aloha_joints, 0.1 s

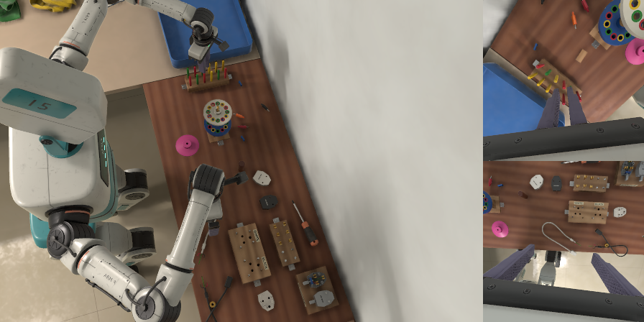R joints 119 45 -92 104 -65 102 -119, 410 -200 311, 0 0 -100, 0 -100 0, 128. L joints 115 58 -122 92 -77 79 -8, 484 374 137, 0 0 -100, -59 -81 0, 17. Torso joints 291. Base. Camera 366 -513 1514, 12 34 -93, 98 -19 6
[2.006, 1.020, -2.136, 1.598, -1.351, 1.381, -0.142, 0.13, 2.080, 0.788, -1.612, 1.816, -1.138, 1.789, -2.072, 1.00, 0.291, 0.000, 0.000, 0.000]

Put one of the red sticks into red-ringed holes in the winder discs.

[1.996, 1.020, -2.137, 1.601, -1.355, 1.370, -0.138, 0.13, 2.080, 0.787, -1.612, 1.816, -1.138, 1.789, -2.072, 1.00, 0.291, 0.000, 0.000, 0.000]
